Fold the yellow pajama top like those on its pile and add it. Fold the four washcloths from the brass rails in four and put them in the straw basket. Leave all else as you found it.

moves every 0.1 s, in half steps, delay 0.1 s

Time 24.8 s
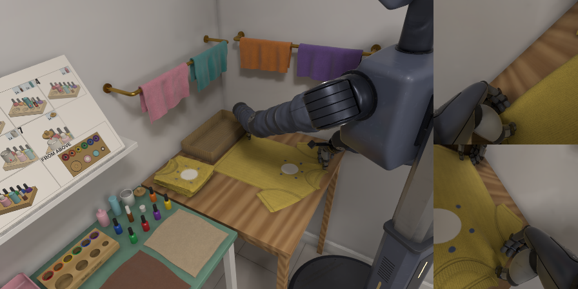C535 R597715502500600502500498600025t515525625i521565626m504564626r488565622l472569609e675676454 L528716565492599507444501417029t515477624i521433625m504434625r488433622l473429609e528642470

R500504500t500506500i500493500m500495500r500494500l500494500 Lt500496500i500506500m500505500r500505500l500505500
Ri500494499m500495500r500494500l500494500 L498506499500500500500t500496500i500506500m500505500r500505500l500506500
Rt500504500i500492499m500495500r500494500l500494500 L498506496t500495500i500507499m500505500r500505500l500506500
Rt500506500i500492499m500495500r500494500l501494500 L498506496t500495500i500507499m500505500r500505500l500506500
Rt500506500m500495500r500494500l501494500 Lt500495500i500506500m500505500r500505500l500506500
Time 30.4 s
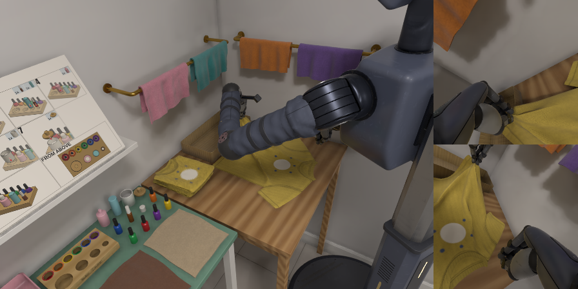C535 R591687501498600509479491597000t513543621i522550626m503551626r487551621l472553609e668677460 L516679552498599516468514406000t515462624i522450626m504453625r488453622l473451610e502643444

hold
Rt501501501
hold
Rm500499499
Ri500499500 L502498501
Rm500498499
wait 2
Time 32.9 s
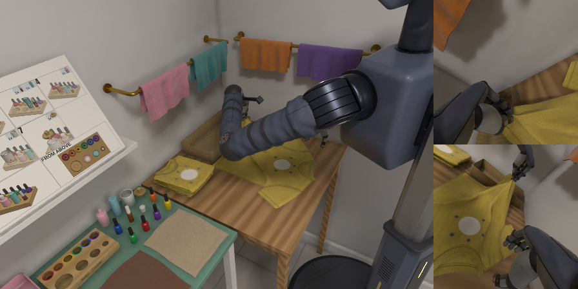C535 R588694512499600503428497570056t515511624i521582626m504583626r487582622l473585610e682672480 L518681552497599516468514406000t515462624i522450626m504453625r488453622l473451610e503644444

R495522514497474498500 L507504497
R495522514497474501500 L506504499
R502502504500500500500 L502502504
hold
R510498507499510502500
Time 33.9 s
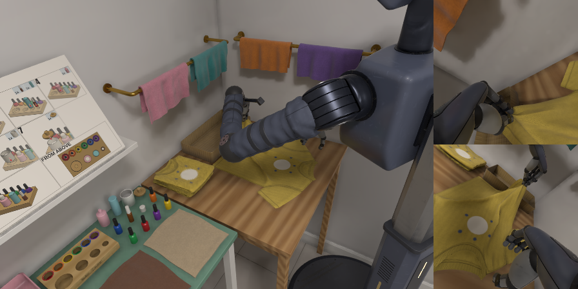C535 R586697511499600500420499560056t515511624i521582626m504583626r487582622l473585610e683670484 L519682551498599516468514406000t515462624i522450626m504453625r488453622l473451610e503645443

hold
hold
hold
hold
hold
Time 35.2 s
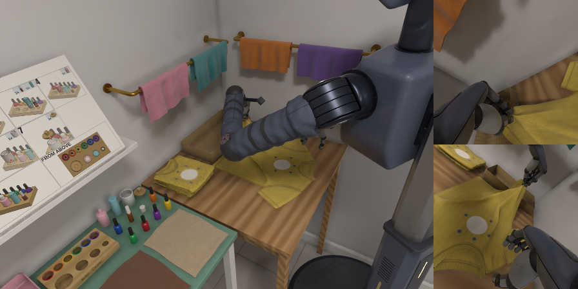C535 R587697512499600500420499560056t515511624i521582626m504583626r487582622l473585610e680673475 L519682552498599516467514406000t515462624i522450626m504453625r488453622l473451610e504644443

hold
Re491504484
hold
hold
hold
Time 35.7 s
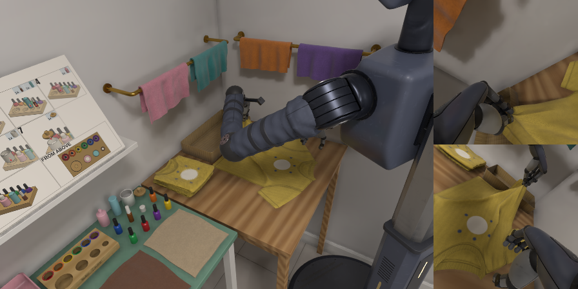C535 R587697512499600500420499560056t515511624i521582626m504583626r487582622l473585610e675676466 L519682551498599516468514406000t515462624i522450626m504453625r488453622l473451610e504644443

hold
R501504503500498500500 L501500498
R501510506500496500500 L503502499
R500516507500494500500 L506502499
R500520507498492499500 L506504499
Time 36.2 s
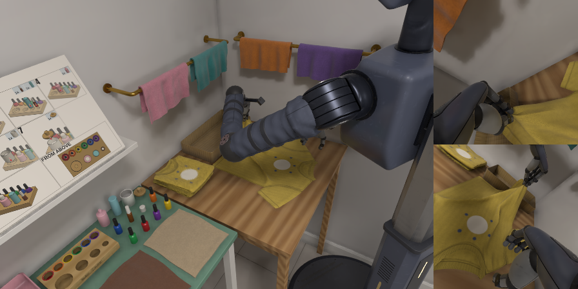C535 R587698512499600500420499559056t515511624i521582626m504583626r487582622l473585610e676675467 L519682551498599516468514406000t515462624i522450626m504453625r488453622l473451610e504645443

R499522509498492499500 L504504498
R499526512500490500500 L504506498
R498526513500490500500 L506506499
R499526512499490497500 L506506499
R499526512499490497500 L506504499
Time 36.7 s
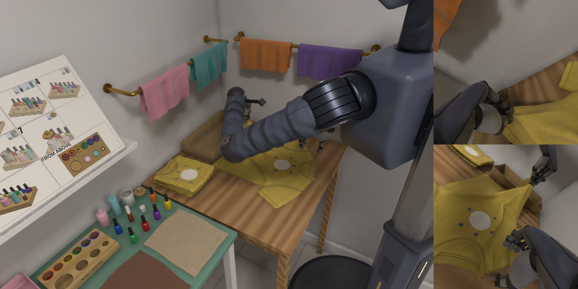C535 R586703515500600500415500553056t515511624i521582626m504583626r487582622l473585610e678675470 L520683551498599516468514406000t515462624i522450626m504453625r488453622l473451610e504645443

R499526512500490500500 L507504497
R499524512500490500500 L507504497
R500522510500490500500 L506504499
R500518507500494500500 L503504499
R499512504500496500500
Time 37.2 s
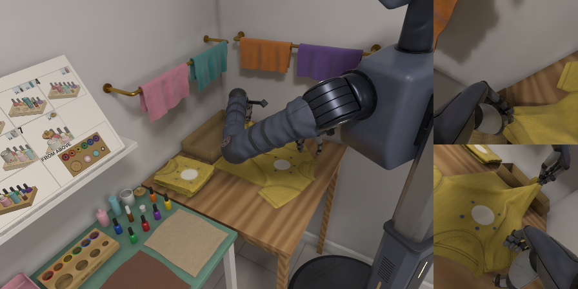C535 R586711518501600499410502544056t515511624i521582626m504583626r487582622l473585610e679674475 L522685551498599516468514406000t515462624i522450626m504453625r488453622l473451610e505646443

L501500498
hold
R500500500
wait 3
L498500499
hold
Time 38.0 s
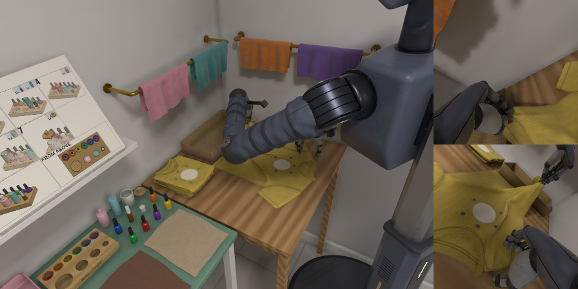C535 R586712519501600499410502543056t515511624i521582626m504583626r487582622l473585610e679674476 L522685550498599516468514406000t515462624i522450626m504453625r488453622l473451610e505646442

hold
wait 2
R499500497
R499502494501500503500
R498504492502500504500
R500508493502500504500 L500498500
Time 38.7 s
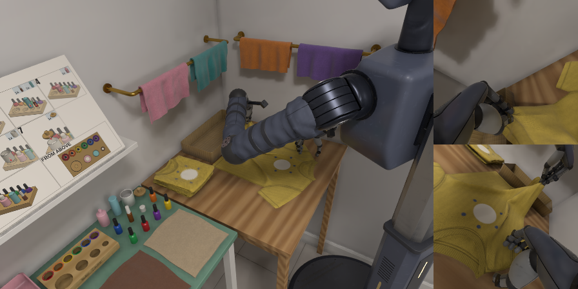C535 R586713518500600500410500543056t515511624i521582626m504583626r487582622l473585610e679674475 L522685550498599516468514406000t515462624i522450626m504453625r488453622l473451610e505646442

R500510493502500504500
R501510496502500504500
R499510497502500504500
R500510500
R500508500
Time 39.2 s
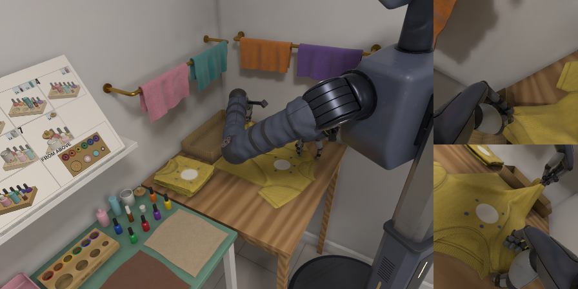C535 R586715517497600502410497543056t515511624i521582626m504583626r487582622l473585610e681674473 L522685550498599516468514406000t515462624i522450626m504453625r488453622l473451610e505646442

R500506500
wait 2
Rt500505500i500495500m500495500r500495500l500496500
hold
Ri500495500m500495500r500495500l500497500
Rt500505500i500494500m500495500r500495500l500497500
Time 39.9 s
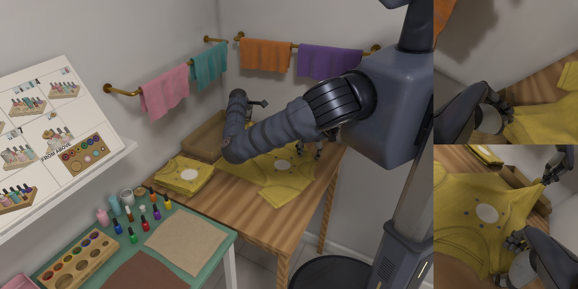C535 R585715517497600502410496543051t515512624i521578626m504578626r487578622l473581610e681674472 L522685550498599516468514406000t515462624i522450626m504453625r488453622l473451610e505646442

Ri500494500m500495500r500495500l500497500
Rt501500500i500494500m500495500r500495500l500497500
Ri500494500m500495500r500494500l500497500
Ri500494500m500495500r500494500l500497500
Ri500493500m500495500r500494500l500497500
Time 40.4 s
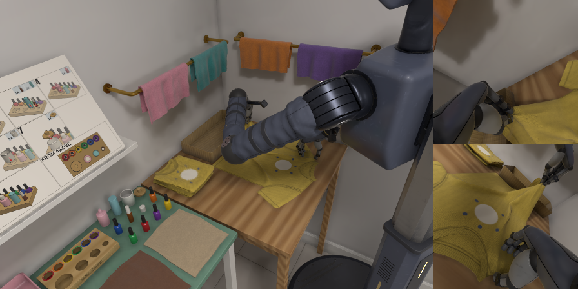C535 R585715517497600502410496543043t515513624i521570626m504571625r487570622l473577610e681674472 L522685550498599516468514406000t515462624i522450626m504453625r488453622l473451610e505646442

Ri500493500m500495500r500494500l500497500
Rt500501500i500493499m500495500r500494500l500496500
Ri500492499m500495500r500494500l500496500
Ri500493500m500495500r500494500l500496500
Ri500495500m500495500r500494500l500495500
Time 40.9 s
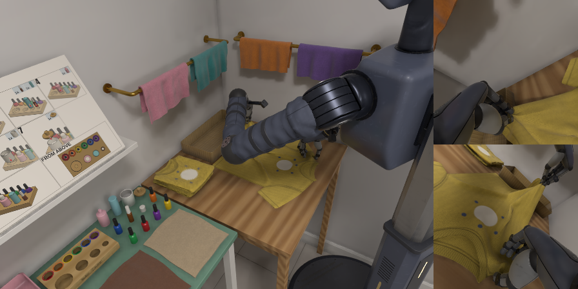C535 R585715517496600502410496543033t515513624i521560626m504563625r487560622l472571610e681674472 L522685550498599516468514406000t515462624i522450626m504453625r488453622l473451610e505646442

Ri500494500m500495500r500494500l500495500
Ri500493499m500495500r500494500l500494500
Ri500493499m500495500r500494499l500494500
Ri500493499m500495500r500494499l500494500
Ri500495499m500495500l500494500
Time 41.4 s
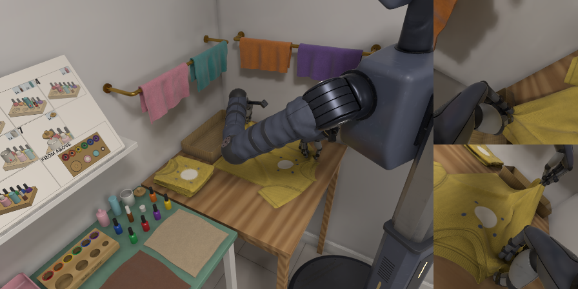C535 R585715517496600502410496543024t515513624i521551626m504555625r487550622l472562610e681674472 L522685550498599516468514406000t515462624i522450626m504453625r488453622l473451610e505646442

R503506499m500495500l500494500
Rm500495500l501494500
Rt500514499i500497499m500499499l501492499
Rt502532493i499488494m500496497
Rt504546485i497480490m501491495
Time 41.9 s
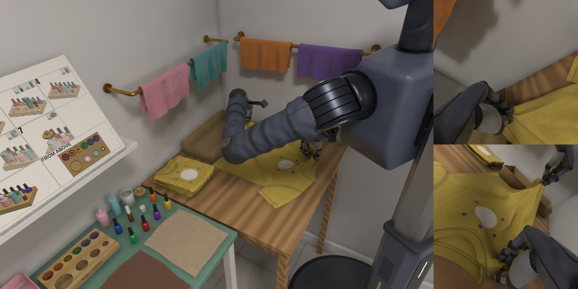C535 R585716517497600502410496543012t515520624i521546624m504548624r487547621l472551609e681674472 L522685550498599516468514406000t515462624i522450626m504453625r488453622l473451610e505646442

Rt505539483i498481489m501489495l500499500
Rt505537483
Rt505538482m500491496
Rt505539481
hold
Rt504539481
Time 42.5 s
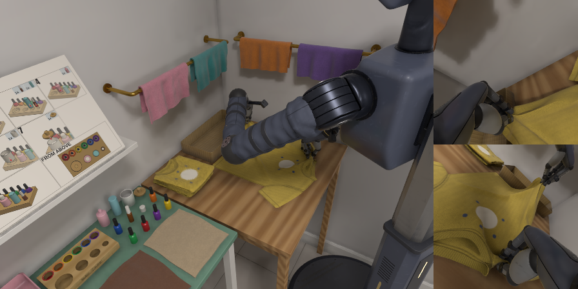C535 R585716517497600502410496543000t516531623i521545624m505543623r487547621l472549609e681674472 L522685550498599516468514406000t515462624i522450626m504453625r488453622l473451610e505646442

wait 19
Rt505539480
hold
hold
R500502500
R498498499
R498490499
R497484498
R496478499 L500500500
R496476499
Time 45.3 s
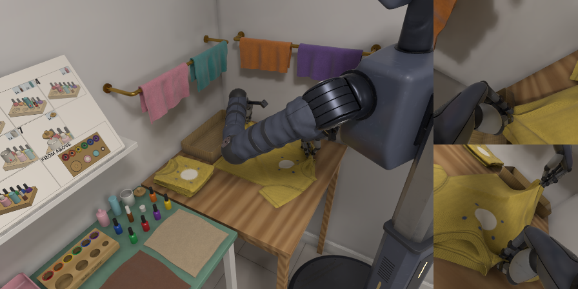C535 R585713517497600502410496543000t516532623i521546624m504543624r487547621l472549609e681674473 L522685550498599516468514406000t515462624i522450626m504453625r488453622l473451610e505646442

R496478499
R496480499
R497482501
R497486501
R498492499
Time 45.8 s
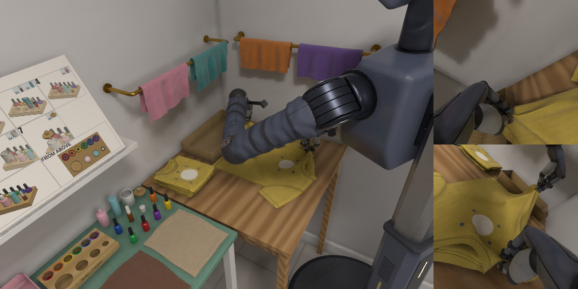C535 R584708517497600502410496543000t516532623i521546624m504543624r487547621l472549609e679674474 L522685550498599516468514406000t515462624i522450626m504453625r488453622l473451610e505646442

hold
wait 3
R500498500 L500498500
R500488500e500488500 L500488500e500486500
R500472500e500472500 L500472500e500470500
R500458500e500460500 L500456500e500458500
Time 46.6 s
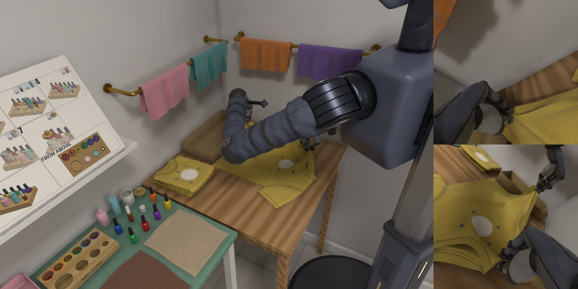C535 R584707517497600502410497543000t516532623i521546624m504543624r487547621l472549609e679673474 L522685550498599516468514406000t515462624i522450626m504453625r488453622l473451610e505645442

R501448498e499456502 L501446498e497454501
R500448500e499456502 L500446500e497454501
R502454501e499458502 L500454500e500456500
R502460501e500458500 L500462500e500460500
R500460500e500458500 L500460500e500460500
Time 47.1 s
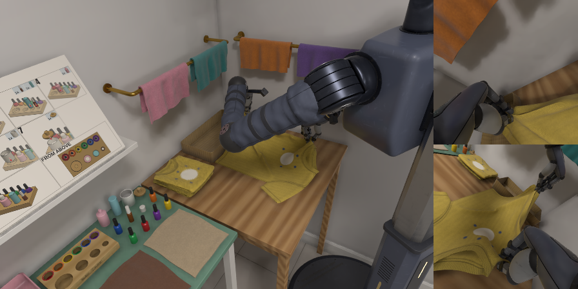C535 R584694517497600502410496543000t516532623i521546624m504543624r487547621l472549609e679662474 L522671550498599516468514406000t515462624i522450626m504453625r488453622l473451610e504634442

R501460498e500458500 L501460498e500460500
R501458498e500458500 L501458498e500460500
R500466500e501458498 L500466500e503460499
R500480500e501466498 L500478500e503470499
Re501484498
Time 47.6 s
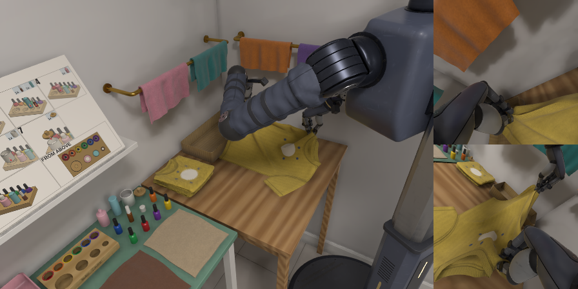C535 R584683517497600502410496543000t516532623i521546624m504543624r487547621l472549609e679651474 L522661550498599516468514406000t515462624i522450626m504453625r488453622l473451610e504623442

L500500500
hold
hold
hold
R500498500
hold
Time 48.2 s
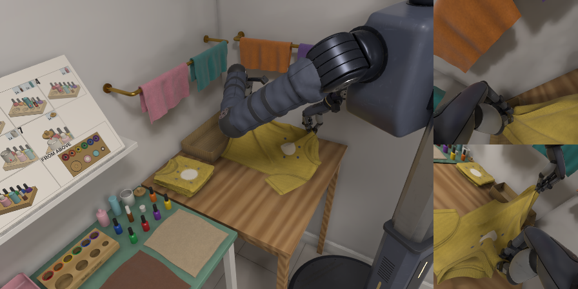C535 R584683517497600502410497543000t516532623i521546624m504543624r487547621l472549609e679649474 L522660550498599516468514406000t515462624i522450626m504453625r488453622l473451610e505621442

R498496499 L498498499
R496492499 L494496494500498500500
R490486500 L490490486501496498500
R484480499 L483486479501494498500
R479474498 L477482473501492498500
R475470498502502501500 L474480468501490498500
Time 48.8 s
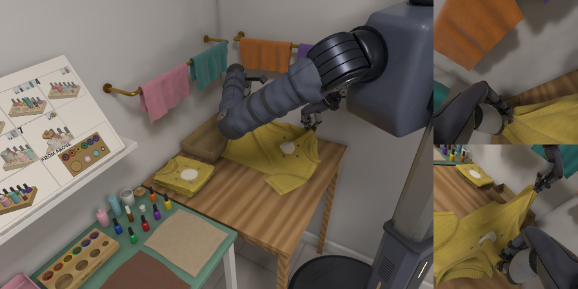C535 R582680517497600502410496543000t516532623i521546624m504544624r487547621l472549609e677649475 L520658548498599516470515406000t515462624i522450626m504453625r488453622l473451610e503621439

R475468498 L472478467501490498500
R472466498501502503500 L472476467502490497500
R472466498e476498525 L472478467501488496500
R474468499e481494535 L472478467499488497500
R476466500502502501500e479494531 L474478468501490498500
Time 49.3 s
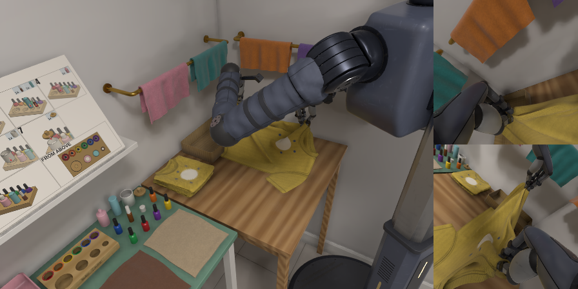C535 R575672516495600502410495544000t516532623i521546624m504544624r487547621l472549609e670650478 L513652539499598517480517404000t515462624i522450626m504453625r488453622l473451610e498620430

R474466499e478492533 L474478468501490498500
R472466498499502502500e478490536 L472476467501488498500
R474468499499502502500e476490532 L470476465501488498500
R475468498e476490535 L470478465501490498500
R474466499502502501500e479486541 L472478467501490498500
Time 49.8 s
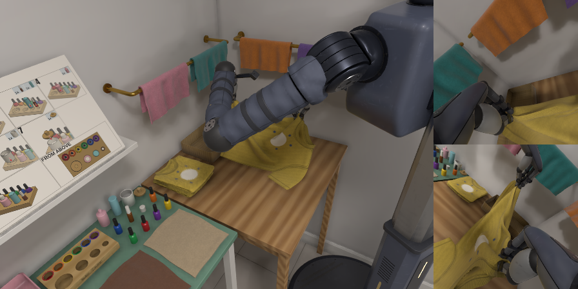C535 R568663516494600503411494545000t516532623i521547624m504544624r487547621l472549609e664647487 L505646530498598518490518402000t515461624i522450626m504453625r488453622l473451610e494617420

R474466499e479482546 L474478468501490498500
R474468499e479480546 L472478467501488498500
R475468498499502502500e477478545 L473478465501488496500
R474466499501502503500e477476545 L472476467502490497500
R474468499e478474543 L472478467501490498500
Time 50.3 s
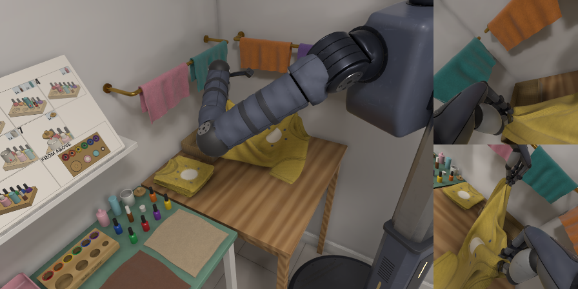C535 R561655516494600503412493546000t516532623i521547624m504544624r487547621l472549609e658643498 L498641522498598520499520402000t515461624i522450626m504453625r488453622l473451610e490613410

R477470499e477474538 L475480469501490498500
R481472499502502501500e476482525 L479482474501492498500
R486480510 L485488487498494499500t506460477
R491492510 L491494499498496499500
R496494507 L496496502
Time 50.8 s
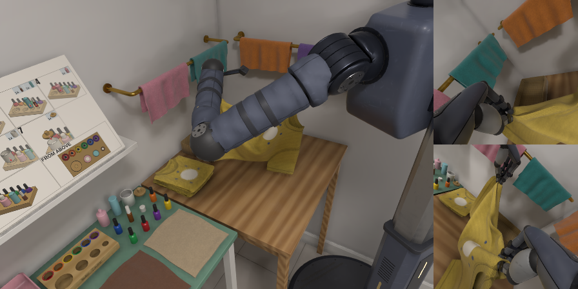C535 R555647514493600505413491548000t516532623i521547624m504544624r487547621l472549609e652638506 L491635513498598521509521403000t515461624i522450626m504453625r488453622l473451610e488608402

hold
hold
hold
hold
hold
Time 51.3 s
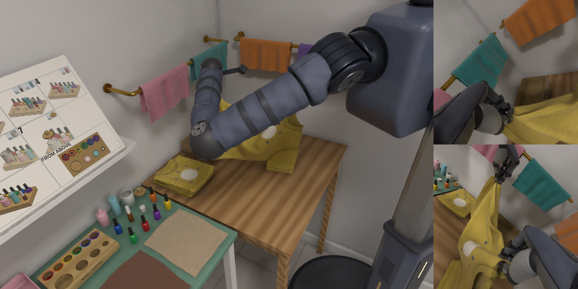C535 R554646515493600505413491548000t516532623i521547624m504544624r487547621l472549609e651637506 L491635513498598521509521403000t515461624i522450626m504452625r488453622l473451610e488607401

L501502506500498500500
hold
hold
hold
hold
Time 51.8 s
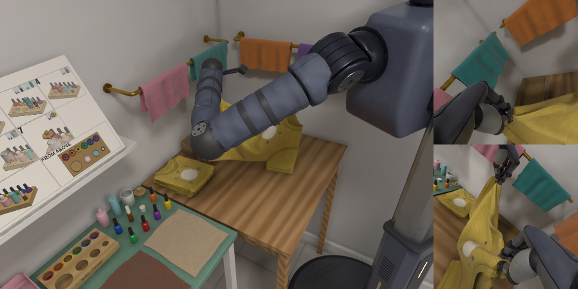C535 R554646515493600505413491548000t516532623i521547624m504544624r487547621l472549609e651637506 L490635513498598521510521403000t515461624i522450626m504452625r488453622l473451610e488608401

hold
hold
hold
hold
Re498504492
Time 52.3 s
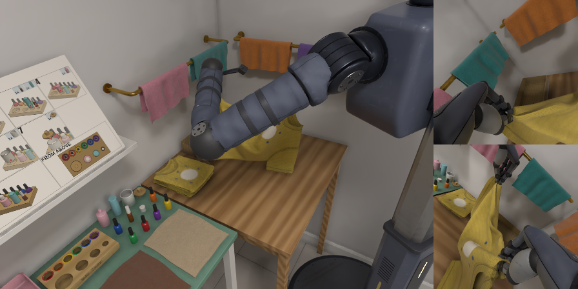C535 R554646515493600505413491548000t516532623i521547624m504544624r487547621l472549609e651637506 L491635513498598521510521403000t515461624i522450626m504452625r488453622l473451610e488608401

Re489520463 L502500504
Re477534434
Re470536419
Re467530417
Re462524417
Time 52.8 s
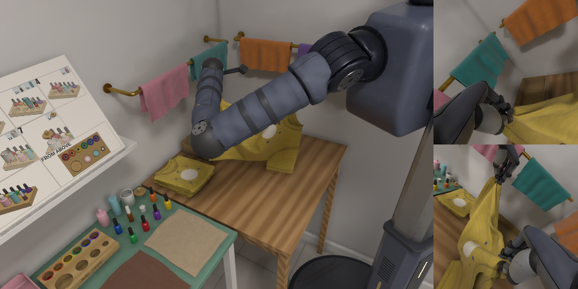C535 R554646515492600504413491548000t516533623i521547624m504544624r487547621l472549609e647643495 L491635514498598521510521403000t515461624i522450626m504452625r488453622l473451610e488607401

Re468516433
hold
hold
hold
hold
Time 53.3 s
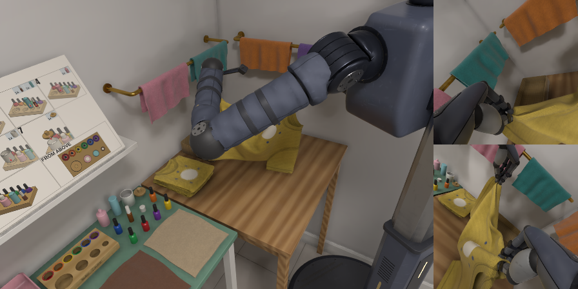C535 R554646515492600504413491548000t516533623i521547624m504544624r487547621l472549609e641646482 L491635513498598521510521403000t515461624i522450626m504452625r488453622l473451610e488608401

hold
R500500500
hold
hold
B500500505
B500500518
